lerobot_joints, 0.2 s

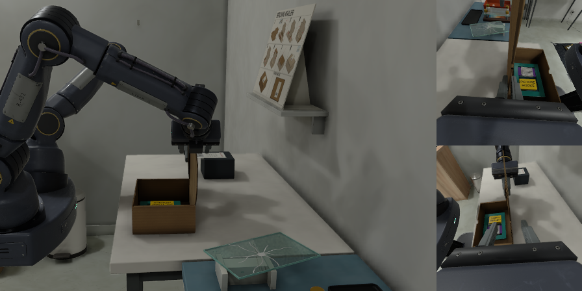R joints 8 28 2 88 36 71 -109, 505 -121 227, 3 82 -57, 100 -3 0, 52. L joints 30 42 36 91 14 56 -101, 507 87 151, -2 -82 -57, -100 2 0, 6. Torso joints 469. Base. Camera 427 -1270 496, 12 97 -22, 99 -11 3
{"right_j1.pos": 8.1, "right_j2.pos": 27.9, "right_j3.pos": 2.2, "right_j4.pos": 87.8, "right_j5.pos": 36.2, "right_j6.pos": 70.7, "right_j7.pos": -109.2, "right_grip.pos": 47, "left_j1.pos": 29.6, "left_j2.pos": 42.1, "left_j3.pos": 36.0, "left_j4.pos": 90.6, "left_j5.pos": 14.5, "left_j6.pos": 55.8, "left_j7.pos": -100.8, "left_grip.pos": 6, "t1.pos": 468.8, "forward.pos": 0.0, "left.pos": 0.0, "turn_left.pos": 0.0}

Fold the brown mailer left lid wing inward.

{"right_j1.pos": 10.3, "right_j2.pos": 28.6, "right_j3.pos": 1.6, "right_j4.pos": 81.2, "right_j5.pos": 35.0, "right_j6.pos": 77.3, "right_j7.pos": -107.8, "right_grip.pos": 47, "left_j1.pos": 29.7, "left_j2.pos": 42.1, "left_j3.pos": 36.1, "left_j4.pos": 90.7, "left_j5.pos": 14.6, "left_j6.pos": 55.7, "left_j7.pos": -100.7, "left_grip.pos": 0, "t1.pos": 468.7, "forward.pos": 0.0, "left.pos": 0.0, "turn_left.pos": 0.0}
